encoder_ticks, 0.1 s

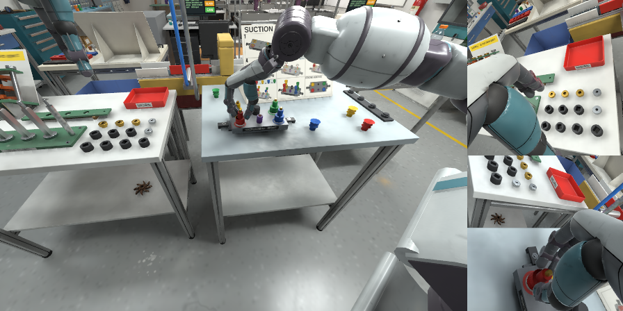R joints 112 87 -66 126 80 -65 24, 621 -385 77, 0 -2 -100, 95 31 -1, 23, tips 21 36 153, 34 79 155, 9 80 155. L joints 138 24 -74 99 68 -98 70, 768 -45 265, 0 0 -100, -100 0 0, 119, tips 22 14 152, 30 -130 154, 6 -130 154. Torso joints 287. Base. Camera 239 -51 379, 55 -44 -71, -62 -78 0
3320,3035,1295,3483,2961,1310,2318,23,21,36,153,34,79,155,9,80,155,3616,2324,1207,3173,2824,931,2842,119,22,14,152,30,-130,154,6,-130,154,287,0,0,2048

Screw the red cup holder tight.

3304,3028,1308,3412,3152,1340,1984,23,21,36,153,33,80,155,9,79,155,3616,2324,1207,3172,2824,931,2841,119,22,14,152,30,-130,154,6,-130,154,287,0,0,2048
